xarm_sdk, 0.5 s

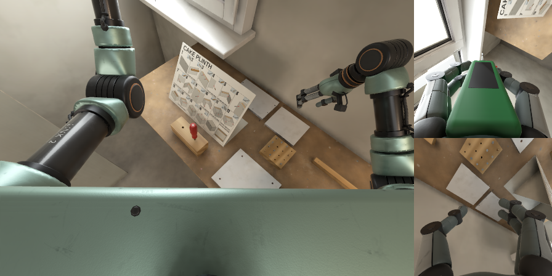R 490 -365 282, 19 12 -97, 1 99 12, 56, tips 0 -37 145, 12 36 147, -12 36 147. L 737 195 533, 68 -2 -73, -61 53 -59, 35, tips 0 26 145, 12 -26 146, -12 -26 146. Base. Camera 115 -1 786, 42 0 -91, 1 -100 0
right.set_servo_cartesian([490.2, -365.3, 282.4, 172.8, 10.7, 178.1])
right.set_gripper_position(375)
right.move_thumb(0.0, -37.2, 145.5)
right.move_index(11.5, 35.7, 146.9)
right.move_middle(-11.5, 35.5, 147.0)
left.set_servo_cartesian([737.3, 194.6, 532.8, -141.0, 20.3, -115.0])
left.set_gripper_position(235)
left.move_thumb(0.0, 25.8, 144.7)
left.move_index(11.5, -26.5, 146.0)
left.move_middle(-11.5, -25.9, 145.9)
base.move(0.0, 0.0, 0.0)

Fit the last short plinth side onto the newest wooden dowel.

right.set_servo_cartesian([518.0, -384.9, 193.3, 177.1, 7.0, 198.5])
right.set_gripper_position(850)
right.move_thumb(0.0, -86.1, 138.5)
right.move_index(11.5, 86.4, 138.5)
right.move_middle(-11.5, 86.6, 138.5)
left.set_servo_cartesian([737.4, 194.5, 533.3, -141.1, 20.3, -115.1])
left.set_gripper_position(137)
left.move_thumb(0.0, -16.3, 121.6)
left.move_index(11.5, 5.4, 133.9)
left.move_middle(-11.5, 11.1, 126.9)
base.move(-0.1, 0.1, 0.0)
